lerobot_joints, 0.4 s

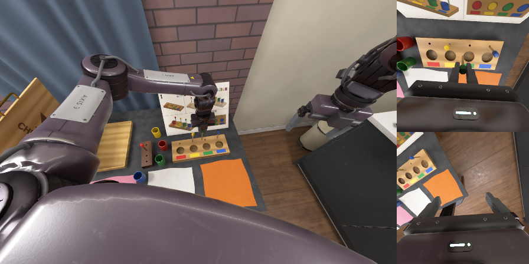R joints -29 135 37 115 -71 34 146, 438 -266 406, 0 0 -100, 0 -100 0, 110. L joints 89 22 -109 83 -72 2 -7, 507 94 169, -1 1 -100, 36 -93 -1, 15. Torso joints 856. Base. Camera 125 16 754, 53 14 -84, 25 -97 0
{"right_j1.pos": -28.6, "right_j2.pos": 135.2, "right_j3.pos": 37.3, "right_j4.pos": 114.7, "right_j5.pos": -71.1, "right_j6.pos": 34.1, "right_j7.pos": 146.2, "right_grip.pos": 100, "left_j1.pos": 89.4, "left_j2.pos": 21.7, "left_j3.pos": -108.7, "left_j4.pos": 83.1, "left_j5.pos": -71.6, "left_j6.pos": 1.9, "left_j7.pos": -7.1, "left_grip.pos": 14, "t1.pos": 855.8, "forward.pos": 0.0, "left.pos": 0.0, "turn_left.pos": 0.0}

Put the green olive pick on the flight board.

{"right_j1.pos": -28.4, "right_j2.pos": 135.1, "right_j3.pos": 37.3, "right_j4.pos": 114.8, "right_j5.pos": -71.2, "right_j6.pos": 34.2, "right_j7.pos": 146.2, "right_grip.pos": 100, "left_j1.pos": 86.8, "left_j2.pos": 15.0, "left_j3.pos": -110.7, "left_j4.pos": 70.5, "left_j5.pos": -68.8, "left_j6.pos": 4.1, "left_j7.pos": -12.0, "left_grip.pos": 8, "t1.pos": 854.8, "forward.pos": 0.0, "left.pos": 0.0, "turn_left.pos": 0.0}
